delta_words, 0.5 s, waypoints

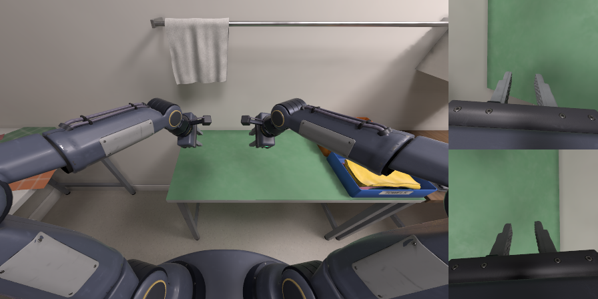R 112 391 448, -24 82 51, 1 -53 85, 36. L -99 392 450, 25 82 51, 0 53 -85, 36. Base. Head 0 45. Camera 623, 0 71 71, 100 0 0

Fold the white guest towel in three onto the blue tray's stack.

R right 1 tipaway 0 L right 1 tipaway 0 B500577499
